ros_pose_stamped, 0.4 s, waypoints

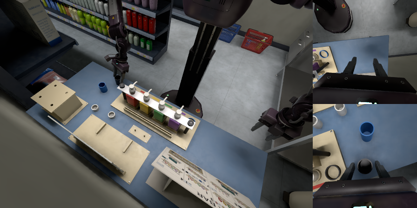R 405 -362 39, 36 -9 -93, -26 -97 0, 61. L 404 430 185, 0 0 -100, 20 98 0, 51. Base. Camera 824 150 719, -48 -25 -84, -53 85 4
right_pose: {position: {x: 0.4054, y: -0.3624, z: 0.0388}, orientation: {x: 0.974, y: -0.127, z: 0.186, w: 0.024}}
right_gripper: {position: 0.0615}
left_pose: {position: {x: 0.4037, y: 0.4304, z: 0.1851}, orientation: {x: -0.099, y: -0.995, z: 0.000, w: 0.001}}
left_gripper: {position: 0.0505}
base: {forward: 0.0000, left: 0.0000, turn_left: 0.000}

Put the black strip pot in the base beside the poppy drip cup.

right_pose: {position: {x: 0.4052, y: -0.3629, z: 0.0352}, orientation: {x: 0.974, y: -0.127, z: 0.186, w: 0.024}}
right_gripper: {position: 0.0215}
left_pose: {position: {x: 0.4034, y: 0.4304, z: 0.1851}, orientation: {x: -0.099, y: -0.995, z: 0.000, w: 0.001}}
base: {forward: 0.0001, left: -0.0001, turn_left: 0.000}
